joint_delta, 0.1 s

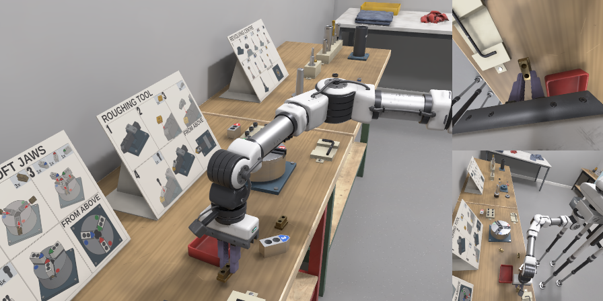R joints -3 93 -98 73 -85 83 -7, 716 396 44, 0 0 -100, 99 -11 0, 13. Torso joints 635. Base. Camera 397 1119 688, 37 -82 -43, -91 -41 -1

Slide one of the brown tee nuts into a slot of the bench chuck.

R553519513539512512461487 B500500500
